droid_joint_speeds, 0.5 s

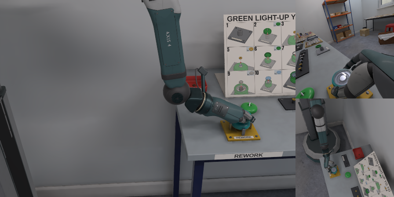R joints 10 105 66 -53 67, 673 -75 61, 68 44 -59, 54 -84 -1, 32, tips 17 15 124, 15 79 126, 7 44 63. Torso joints 938. Camera 263 -808 627, 14 83 -53, 98 -17 -2

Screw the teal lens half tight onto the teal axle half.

[0.00, 0.00, -0.01, 0.01, 0.00, 0.56, -0.002, -0.040, 0.003, 0.000, 0.046, 0.004, 0.000, -0.002, 0.005, 0.000]
